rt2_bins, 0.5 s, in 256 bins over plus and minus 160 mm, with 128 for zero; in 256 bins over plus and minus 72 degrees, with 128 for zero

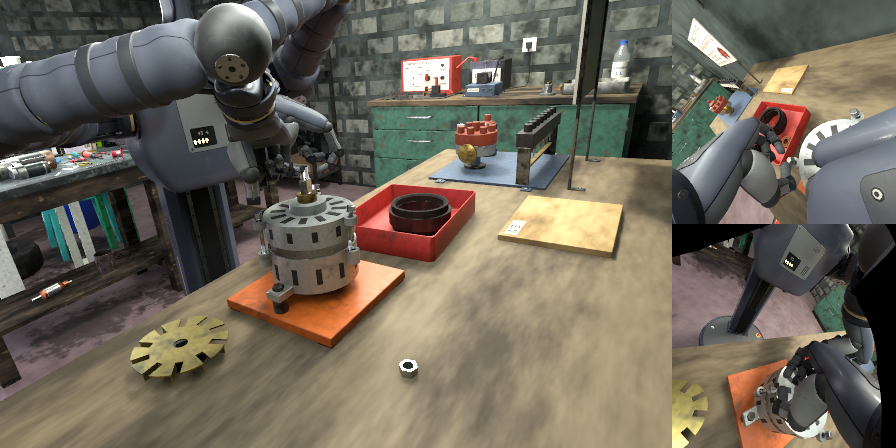R 498 -105 168, 0 0 -100, -85 53 0, 5, tips 18 32 106, 18 61 108, 6 43 74, -10 40 66, -21 39 59. L 459 15 169, 0 0 -100, -31 -95 0, 5, tips 18 -32 106, 18 -61 108, 6 -43 74, -10 -40 66, -22 -39 60. Camera 1002 -344 345, -75 55 -37, 62 78 -9

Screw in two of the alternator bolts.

0 129 128 114 128 128 128 242 128 128 128 128 128 128 128 128 128 128 128 128 128 128 128 128 128 114 128 128 128 239 128 128 128 128 128 128 128 128 128 128 128 128 128 128 128
